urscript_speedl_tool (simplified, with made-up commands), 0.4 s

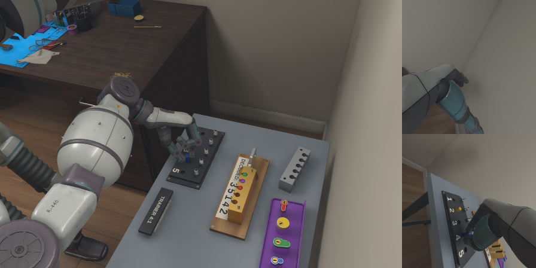R -84 759 680, 23 90 -36, 93 -10 36, 0, tips 21 43 153, 24 71 155, 9 54 92. L 45 346 1106, 67 57 -48, -49 -14 -86, 119, tips 21 13 152, 30 -130 154, 6 -130 154. Camera 1642, -4 71 71, 100 6 0

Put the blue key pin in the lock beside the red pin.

right: speedl(in_tool([-0.020, 0.005, -0.042, 0.00, 0.00, 0.00]), a=5)
right: rq_move(255)
right: set_thumb([0.000, 0.007, -0.001])
right: set_index([0.002, -0.005, -0.001])
right: set_middle([0.000, -0.002, -0.011])
left: speedl(in_tool([0.000, 0.000, 0.000, 0.00, 0.00, 0.00]), a=5)
left: rq_move(0)
left: set_thumb([0.000, 0.000, 0.000])
left: set_index([0.000, 0.000, 0.000])
left: set_middle([0.000, 0.000, 0.000])
